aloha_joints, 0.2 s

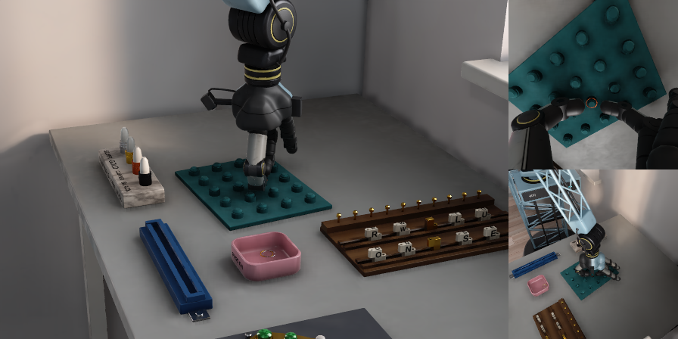R joints 13 45 26 111 -34 30 -31, 671 83 799, 1 3 -100, 40 91 3, 24, tips 0 -26 158, 30 125 157, 0 22 161, -30 121 160. Torso joints 483. Base. Camera 376 -1213 1390, 19 90 -40, 98 -21 0
[0.228, 0.783, 0.446, 1.944, -0.587, 0.524, -0.538, 0.16, 0.000, -0.026, 0.158, 0.030, 0.125, 0.157, 0.000, 0.022, 0.161, -0.030, 0.121, 0.160, 0.483, 0.000, 0.000, 0.000]

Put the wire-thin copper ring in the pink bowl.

[0.227, 0.782, 0.445, 1.945, -0.588, 0.522, -0.537, 0.11, 0.000, -0.023, 0.158, 0.030, 0.124, 0.157, 0.000, 0.016, 0.161, -0.030, 0.125, 0.156, 0.483, 0.000, 0.000, 0.000]
